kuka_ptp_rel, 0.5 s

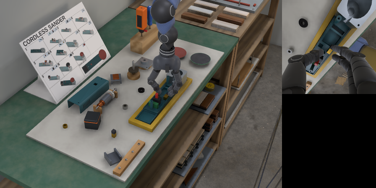R joints 86 38 -119 115 -61 -15 -28, 601 -173 80, 0 3 -100, -98 -21 0, 26, tips 0 -28 176, 15 21 178, -15 21 178. Torso joints 928. Base. Camera 438 1167 1158, 15 -76 -63, -98 -19 0

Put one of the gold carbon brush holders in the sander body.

PTP_REL {A1 0.46, A2 0.16, A3 0.23, A4 0.44, A5 -0.44, A6 0.33, A7 0.33}
GRIP(22.9)
